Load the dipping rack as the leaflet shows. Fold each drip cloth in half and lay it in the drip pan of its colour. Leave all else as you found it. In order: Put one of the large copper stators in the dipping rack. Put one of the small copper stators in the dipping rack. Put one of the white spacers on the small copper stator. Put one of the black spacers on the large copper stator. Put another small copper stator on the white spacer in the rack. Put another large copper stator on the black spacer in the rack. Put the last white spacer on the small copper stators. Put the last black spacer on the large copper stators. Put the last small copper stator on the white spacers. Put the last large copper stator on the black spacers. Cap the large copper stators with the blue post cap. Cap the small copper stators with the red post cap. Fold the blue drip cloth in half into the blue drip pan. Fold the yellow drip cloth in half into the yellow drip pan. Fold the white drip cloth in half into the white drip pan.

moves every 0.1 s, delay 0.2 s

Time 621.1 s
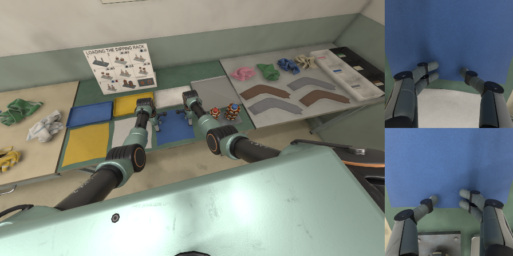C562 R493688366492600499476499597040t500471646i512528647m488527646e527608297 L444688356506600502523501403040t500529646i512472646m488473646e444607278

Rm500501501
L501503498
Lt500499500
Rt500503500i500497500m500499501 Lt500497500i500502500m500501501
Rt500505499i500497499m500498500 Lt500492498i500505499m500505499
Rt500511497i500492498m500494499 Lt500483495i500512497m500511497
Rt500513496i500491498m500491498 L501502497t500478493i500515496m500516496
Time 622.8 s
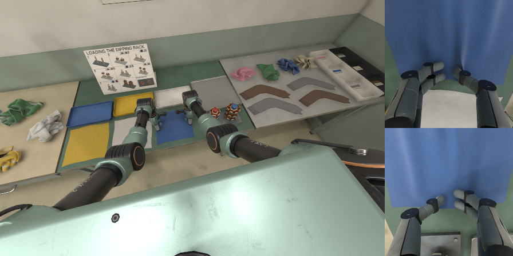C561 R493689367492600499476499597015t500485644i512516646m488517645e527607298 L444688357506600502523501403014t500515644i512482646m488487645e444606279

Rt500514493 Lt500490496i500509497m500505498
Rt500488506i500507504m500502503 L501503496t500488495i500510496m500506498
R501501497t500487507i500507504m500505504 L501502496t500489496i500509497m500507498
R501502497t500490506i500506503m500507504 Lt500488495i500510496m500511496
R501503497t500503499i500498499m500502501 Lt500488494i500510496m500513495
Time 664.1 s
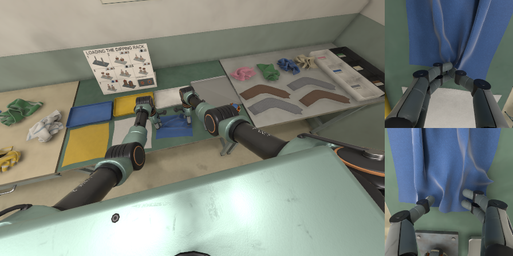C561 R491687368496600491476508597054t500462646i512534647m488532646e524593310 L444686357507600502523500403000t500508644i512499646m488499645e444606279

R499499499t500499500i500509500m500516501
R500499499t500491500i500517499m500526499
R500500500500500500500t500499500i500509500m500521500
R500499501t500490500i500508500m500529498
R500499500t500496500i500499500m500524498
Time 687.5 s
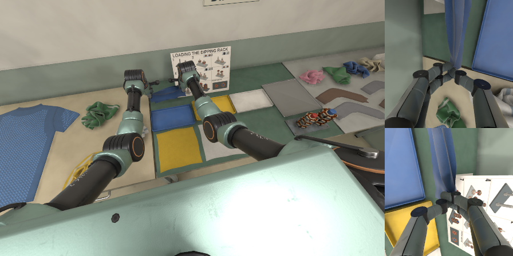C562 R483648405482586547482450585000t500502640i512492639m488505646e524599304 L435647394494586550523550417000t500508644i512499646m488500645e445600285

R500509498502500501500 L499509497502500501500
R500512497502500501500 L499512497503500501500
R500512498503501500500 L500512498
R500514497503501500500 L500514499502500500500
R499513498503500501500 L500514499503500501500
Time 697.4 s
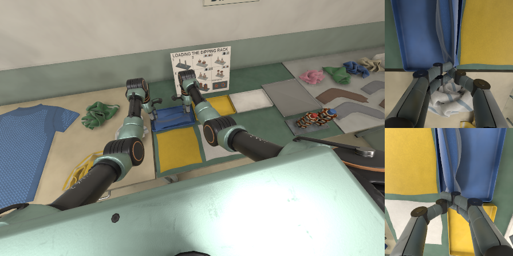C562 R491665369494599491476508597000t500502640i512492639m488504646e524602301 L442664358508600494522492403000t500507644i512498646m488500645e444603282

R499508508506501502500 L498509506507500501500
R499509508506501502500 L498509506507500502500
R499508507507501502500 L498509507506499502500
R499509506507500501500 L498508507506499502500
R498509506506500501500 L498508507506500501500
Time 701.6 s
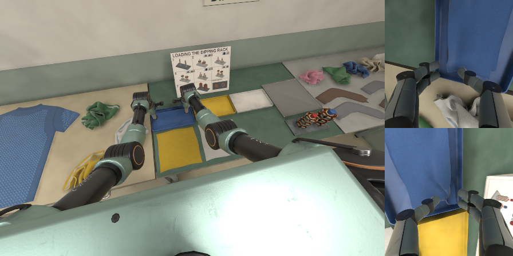C562 R486676388486595527479470593037t500472645i512526647m488527647e526604300 L438675376499595530524530407037t500528645i512473647m488474647e444605280

R502488493495500499500t500497500m500503500 L503488493495501499500m500496500
R502493495t500498500 L502492495497501499500
Lt500501500
hold
hold
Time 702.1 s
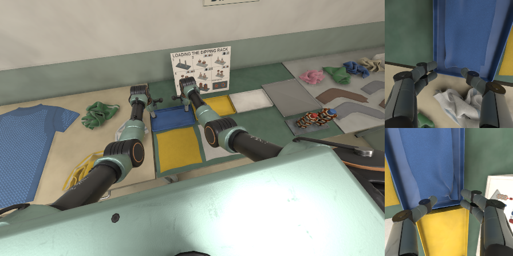C562 R487672386487597521478477595045t500468645i512531647m488530647e525603301 L438671374501597524523523405046t500532645i512470647m488469647e444604281

hold
R501499496499500498500t500499500m500501500 L501499496499499501500t500501500i500499500m500499500
R502499493498500497500t500497500i500503500m500503500 L502499493497499501500t500503500i500497500m500497500
R504499489496500498500 L503500488495500500500
R507500484494499498500t500496500i500504500m500504500 L504500484493501499500t500503500i500496500m500497500
R508500480492499498500t500496500i500504500m500504500 L506501480492501498500t500503500i500496500m500496500
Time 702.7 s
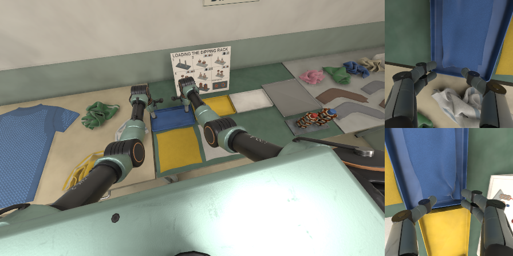C562 R488672383490598518478480596049t500466645i512533647m488532647e525603300 L439671372500598520524519405050t500534645i512468647m488467647e444604281

R508500477490499498500t500496500m500504500 L507500478491501498500t500504500i500496500
R508501478490500498500t500496500i500504500m500504500 L507501478491500498500t500504500i500496500m500496500
R508501481492500498500t500497500m500504500 L507501481491500498500t500504500i500496500m500497500
R505500486494500498500 L505501486494500498500m500497500
R503499491496500499500 L503500491496500499500
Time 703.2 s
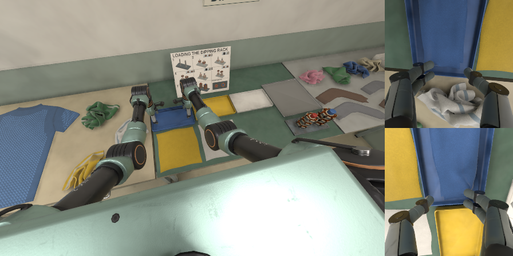C562 R491673373493600503476496597059t500461645i512537647m488537647e525605298 L442672362504600505523504403059t500539645i512463647m488463647e445605280

Ri500501500
R501499498 L501498498
hold
hold
B499500500
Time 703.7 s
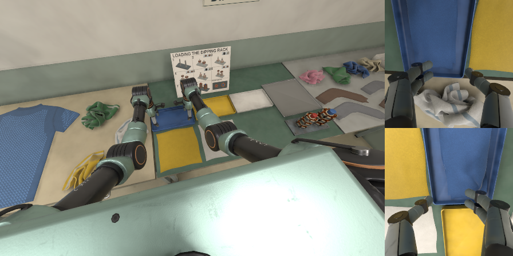C562 R492673371494600499476500597061t500460645i512539647m488539647e526605298 L443672360505600501523500403062t500540645i512461647m488461647e446605279

B492500500
B478500500
B462500500
B449500500
B441500500
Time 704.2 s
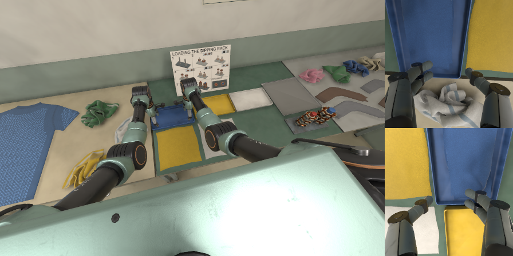C562 R493673369494600498476500597061t500460645i512539647m488539647e526605295 L443673358505600500523499403062t500540645i512461647m488461647e447606276

B440500500
B444500499
B454500499
B467500500
B482500500
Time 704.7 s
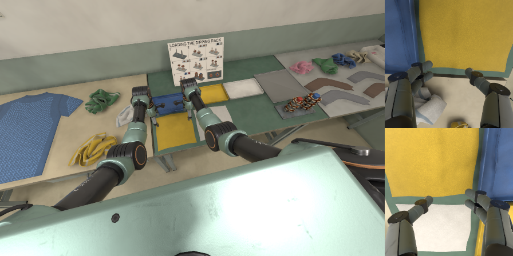C561 R492672372494600499476499597061t500460645i512539647m488539647e525605301 L443672361505600502523501403062t500540645i512461647m488461647e445605282

hold
hold
hold
hold
hold
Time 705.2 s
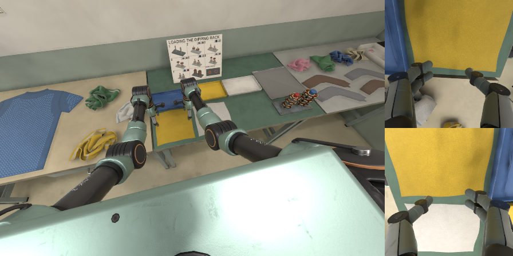C562 R492673371494600499476500597061t500460645i512539647m488539647e526605298 L443673360505600501523500403062t500540645i512461647m488461647e446605279

hold
hold
hold
hold
hold
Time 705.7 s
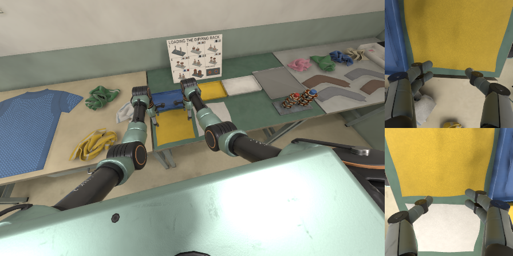C562 R492673371494600499476499597061t500460645i512539647m488539647e526605299 L443672360505600501523500403062t500540645i512461647m488461647e446605280

hold
hold
hold
hold
hold
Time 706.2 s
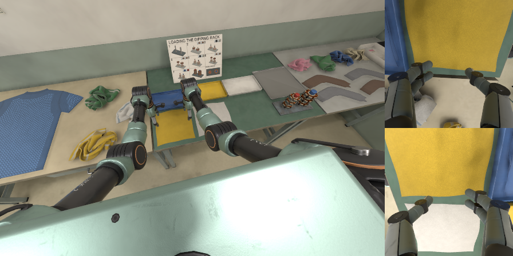C562 R492673371494600499476499597061t500460645i512539647m488539647e526605298 L443672360505600501523500403062t500540645i512461647m488461647e446605280

R500500498 L501501498
R500503496 L501503496
R500507494 L502506493
R500509493 L502509492
R501512492 L502513491
R501515491 L502516491
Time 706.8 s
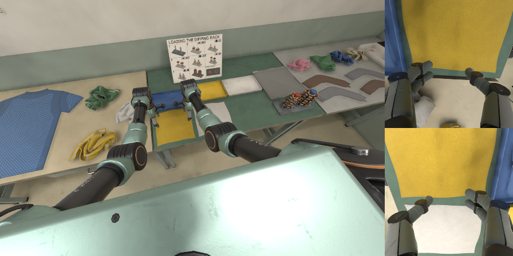C562 R492675370494600499476500597061t500460645i512539647m488539647e526606297 L443674358505600501523500403062t500540645i512461647m488461647e446607278

R501516491 L502516491
R500515492 L502516493
R500515494500499500500 L501515494
R500514496 L501513496
R501509498 L501509497
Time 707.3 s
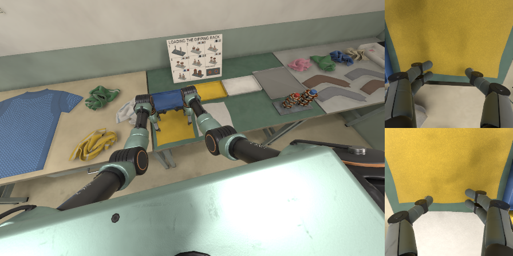C562 R492683366494600499476500597061t500460645i512539647m488539647e526608295 L444683355505600501523500403062t500540645i512461647m488461647e446609276

R501505498 L501505499
L500501499
R500500498
R500499499
hold
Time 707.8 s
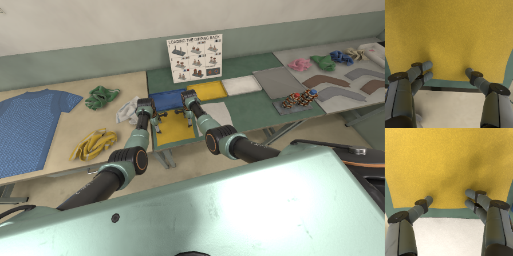C562 R492687365494600499475500597061t500460645i512539647m488539647e526608296 L444687354505600501523500403062t500540645i512461647m488461647e446609276

hold
R501501500 L501501499
R501504500 L501504500
R501504499 L500504500
R501503498 L501503498m500499500
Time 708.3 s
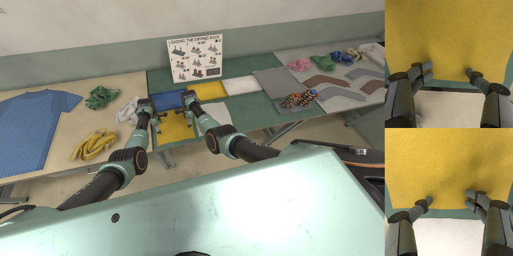C562 R492688366494600499475499597061t500460645i512539647m488538646e526607297 L444688355505600501523500403062t500540645i512461647m488462647e446608277

R501503498 L501503498
hold
Rm500502501 Lm500498501
Rt500499500
L501502498m500497501
Rm500503501
hold
Lt500499500
Rm500501501 Lm500499501
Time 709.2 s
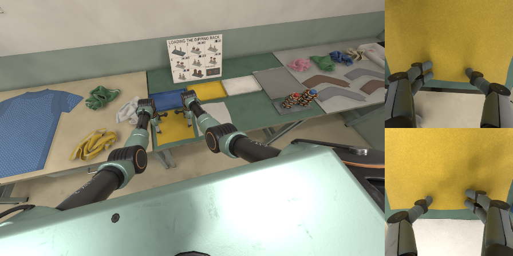C561 R492688367494600500475499597061t500460645i512539647m488538646e526607298 L444688355504600502523501403062t500540645i512461647m488462646e446608277

Rt500505500i500496500m500497501 Lt500494499i500505499m500504500
Rt500511499i500492499m500493500 Lt500489499i500509499m500508500
Rt500514498i500489498m500490499 Lt500485498i500512498m500511499
Ri500492499m500490499 L501502497t500490499i500508499
Rt500506499 Lt500495499
R502502495t500500501i500500501m500494500 Lt500501501i500500501m500506500
Rt500494502i500504501m500498501 Lt500507501i500496501m500501500
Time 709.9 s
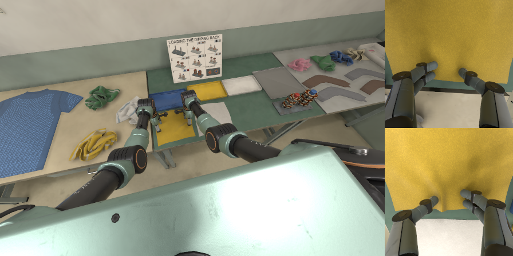C562 R492688367494600500475498597041t500473644i512528645m488534646e526607297 L444688355504600502523501403040t500526644i512472645m488467646e446608277

Rt500492502i500506501m500501501 Lt500510502i500493501m500499501
Rt500493501 Lm500499501
Rt500494500i500504500
Rt500495500 Lt500504500
Rt500496500
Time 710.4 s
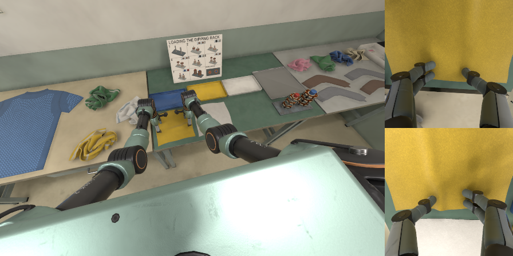C562 R492688367494600500475498597052t500466645i512534647m488536646e526607297 L444688355504600502523501403053t500535646i512466646m488464646e446608277

Rt500501500i500498500m500497500 Lt500501500
Rt500506500i500495500m500496500 Lt500494500i500504500m500504500
Rt500514498i500490499m500490499 Lt500487498i500509499m500509499
Rt500520495i500485497m500484497 Lt500481496i500513498m500514498
Ri500487497 Lt500483495i500513497m500515497
Rt500508498i500492498m500487498 Lt500506502i500496501m500503501
